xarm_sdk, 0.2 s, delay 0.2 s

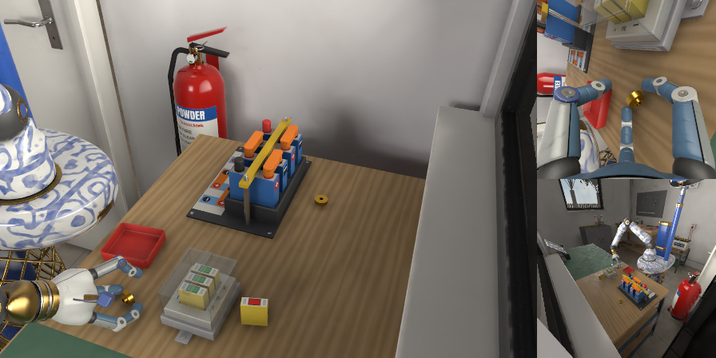R 411 -153 31, 33 75 -58, -23 -53 -82, 50, tips 0 -32 147, 28 16 146, -29 17 147. Base. Camera 825 -585 692, -26 75 -61, 94 33 0
arm.set_servo_cartesian([411.3, -153.4, 31.2, -125.3, -0.4, -23.6])
arm.set_gripper_position(297)
arm.move_thumb(0.0, -32.2, 146.6)
arm.move_index(28.4, 16.4, 146.3)
arm.move_middle(-28.9, 17.1, 146.8)
base.move(0.0, 0.0, 0.0)

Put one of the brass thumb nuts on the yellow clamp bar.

arm.set_servo_cartesian([413.9, -146.8, 26.4, -154.0, -0.2, -23.5])
arm.set_gripper_position(294)
arm.move_thumb(0.0, -31.6, 146.5)
arm.move_index(28.4, 16.9, 146.4)
arm.move_middle(-28.4, 16.9, 146.9)
base.move(0.0, 0.1, 0.0)
